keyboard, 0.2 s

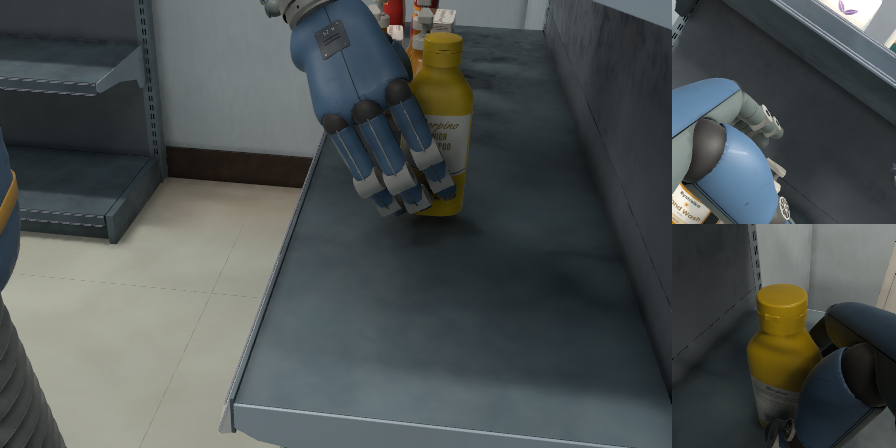R 119 397 802, 53 85 -1, -2 0 -100, 37, tips 26 42 198, 36 106 199, 7 104 199, -22 100 194. L -6 254 1118, 59 25 -77, -80 25 -54, 154, tips 26 17 196, 37 -167 199, 7 -168 200, -22 -169 194. Camera 1409, 1 50 86, 100 -3 0

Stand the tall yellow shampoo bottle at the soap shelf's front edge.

R> a11 s16 x15
